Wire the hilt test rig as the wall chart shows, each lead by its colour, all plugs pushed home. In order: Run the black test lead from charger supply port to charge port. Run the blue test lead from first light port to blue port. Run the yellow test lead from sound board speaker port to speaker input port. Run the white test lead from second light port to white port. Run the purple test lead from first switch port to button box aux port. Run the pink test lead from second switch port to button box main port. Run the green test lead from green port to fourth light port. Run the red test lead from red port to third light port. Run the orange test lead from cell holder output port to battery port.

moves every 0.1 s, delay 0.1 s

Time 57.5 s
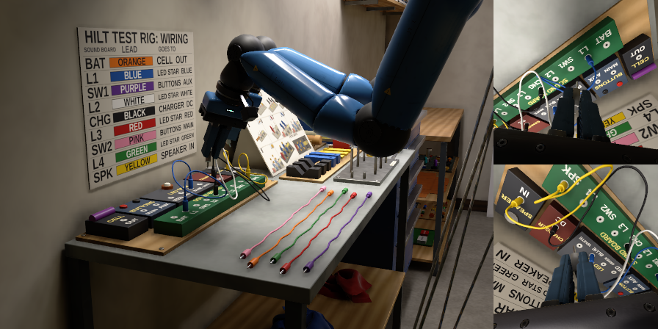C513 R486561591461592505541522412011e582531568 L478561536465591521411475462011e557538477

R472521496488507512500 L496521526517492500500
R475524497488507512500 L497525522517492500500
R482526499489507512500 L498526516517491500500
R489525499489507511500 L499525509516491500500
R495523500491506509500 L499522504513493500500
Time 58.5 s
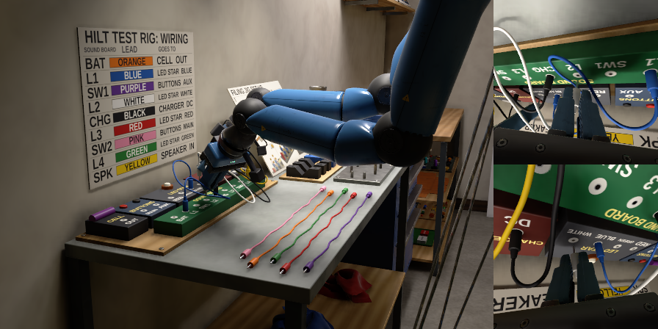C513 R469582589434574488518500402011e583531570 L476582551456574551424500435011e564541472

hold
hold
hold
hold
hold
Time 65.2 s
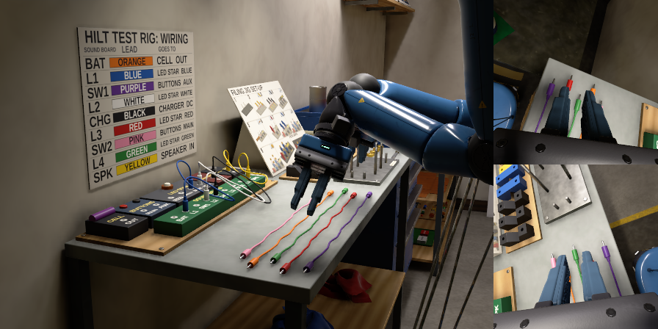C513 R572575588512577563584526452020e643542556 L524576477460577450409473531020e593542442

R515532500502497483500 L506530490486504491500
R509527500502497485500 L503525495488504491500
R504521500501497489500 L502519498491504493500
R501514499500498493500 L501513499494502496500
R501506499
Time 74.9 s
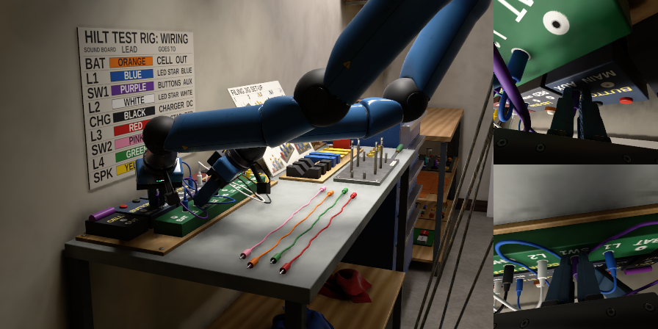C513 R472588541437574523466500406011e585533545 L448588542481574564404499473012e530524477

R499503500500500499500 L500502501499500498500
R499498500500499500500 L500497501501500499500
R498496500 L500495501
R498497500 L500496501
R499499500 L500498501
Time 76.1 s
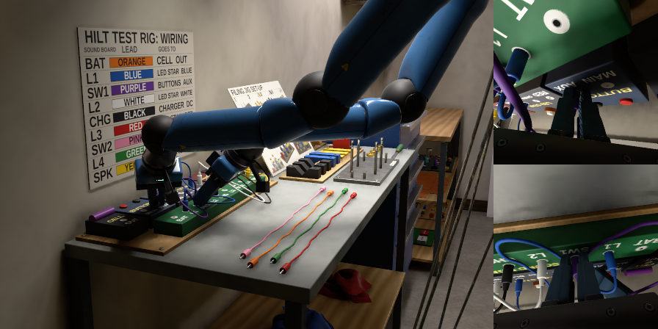C513 R472588541438575523467501406011e586533546 L448588542482575564404500473011e531525477

hold
hold
hold
R500498501
R495488502500500501500
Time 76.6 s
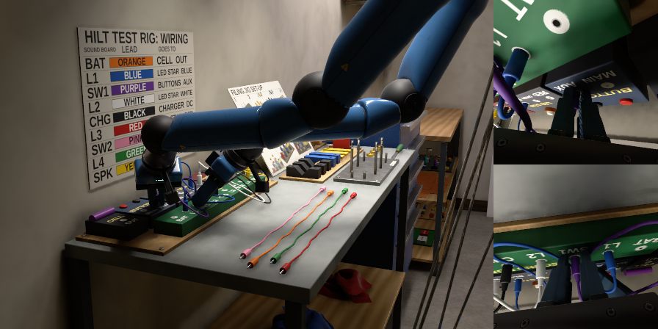C513 R471588541437575522467500406017e585533546 L448588542482575564404500473011e531525477

R490479503
R492483502
R496492501
R499497501
hold
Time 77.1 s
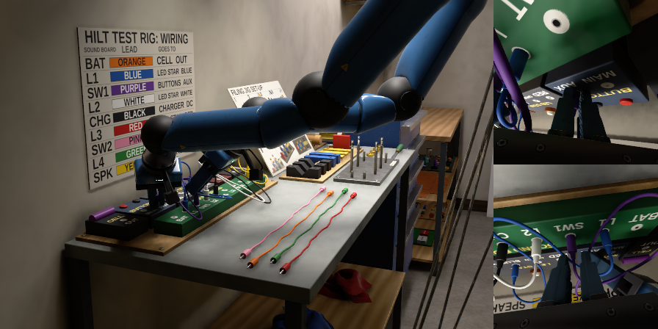C513 R468581542437574522467500406017e583532546 L448588542482575564404500473011e531525477

hold
R500500500500500500490
hold
R500499500
hold
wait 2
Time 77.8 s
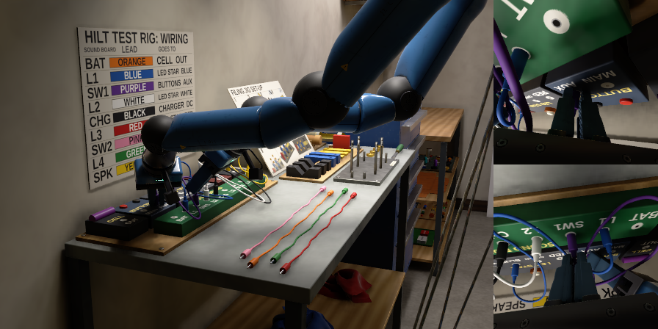C513 R468581542437574523467500406006e583532546 L448588542482575564404500473011e531525477

hold
R500500500500500500497
hold
hold
R501503500500500501507
R501508500
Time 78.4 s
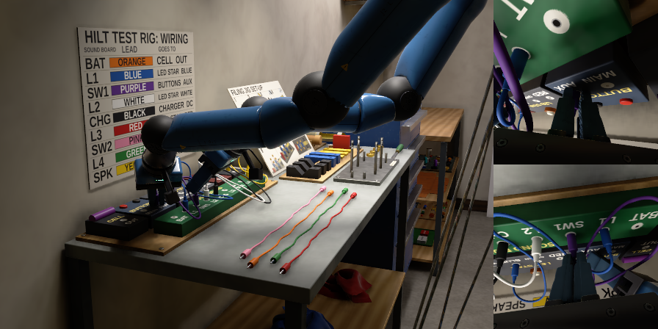C513 R468581542437574523467500406005e583532546 L448588542482575564404500473011e531525477

R501513500
R502518500
R501520500
R502522500
R502523500 L500499501
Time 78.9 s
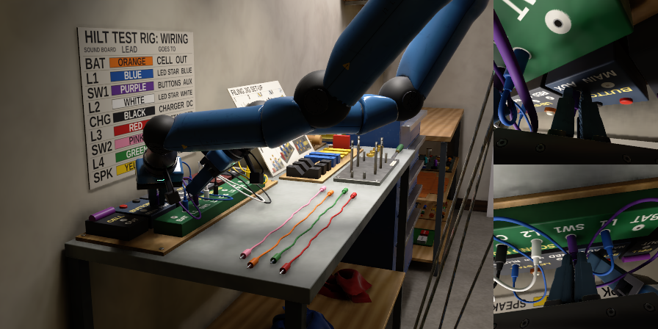C513 R468582542434572523467500406007e583532546 L448588542481575563404499473011e531525477

R501521500
R501515500
R501508500
R500503500
R500499500499500498500
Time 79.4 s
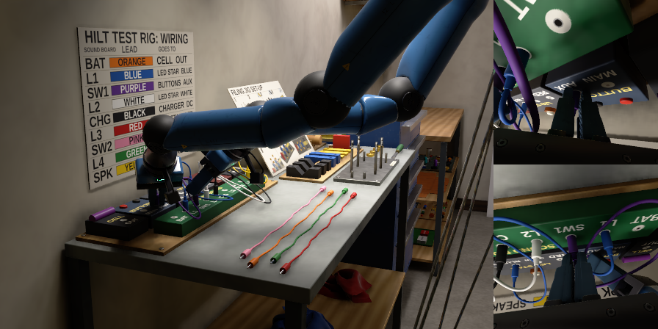C513 R468582542435573523467500406007e584532546 L448588542482575563404499473011e531525477

R500498500
hold
hold
hold
hold
R500497499
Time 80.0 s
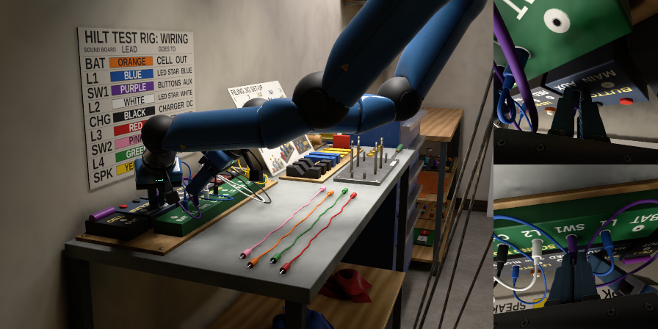C513 R468582542437574523467500406006e583532546 L448588542482575564404500473011e531525477

hold
hold
hold
R500498500500500500514 L500499500501500500510
L500499500501500500509
hold
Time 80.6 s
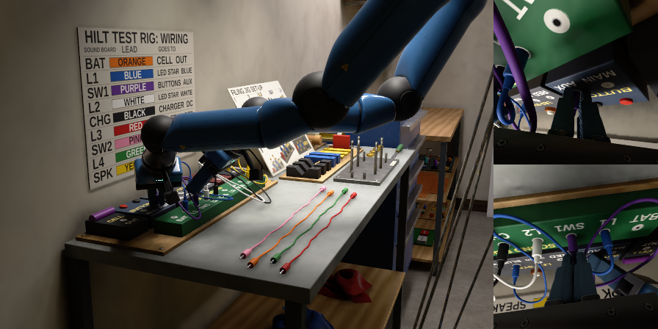C513 R468581542437574523466501406006e583532546 L448588542482575564404500473011e531525477

hold
R501501500
L501501500
R503495499 L501497498
R507486497 L502489494
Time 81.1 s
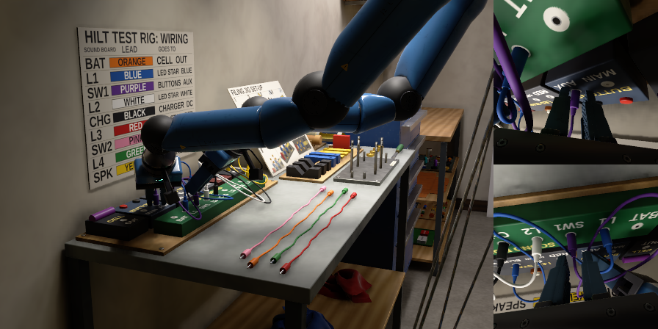C513 R468581542437574523466500406020e583532546 L448588542482575564404500473020e531525477

R512477497503497499500 L504481491497501501500
R516469497506494498500 L506475490494503503500
R518465500509492496500 L507471490491504505500
R520466504513490495500 L508471490489504506500
R522470509514490494500 L509473490488504506500
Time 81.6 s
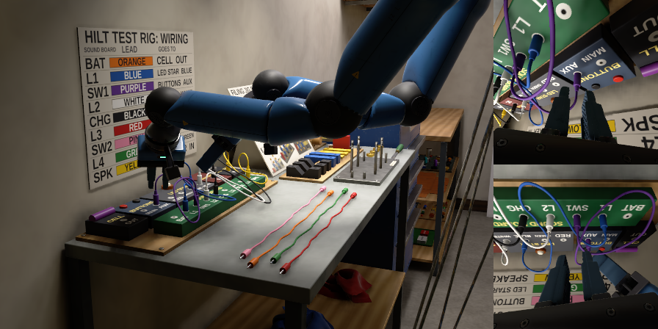C513 R476565541437574524476512404020e589535546 L450575537480580557403492478020e536529475

R524475513514491492500 L510474489487504506500
R526479516514491491500 L512475487487504506500
R527483519514492490500 L514478486487503505500
R528486521514493489500 L516480484486503505500
R529490523513493488500 L518483483486503505500
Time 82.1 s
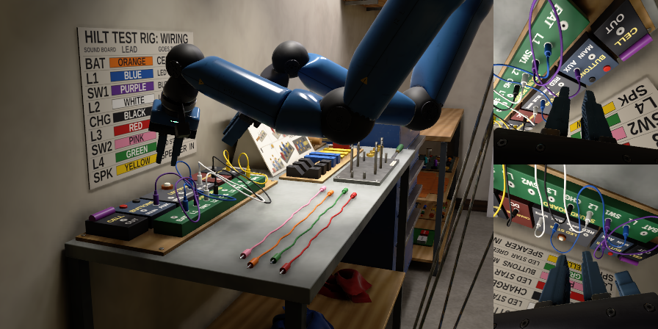C513 R490553549444576534497539408020e595537547 L457561530474589537403477488020e541532476

R529494524512494487500 L519487482486503504500
R529497525511495486500 L519489481486503503500
R528500525511495485500 L520493480485502503500
R529502526510495484500 L521496479485502503500
R529504526509495484500 L522499478485502502500
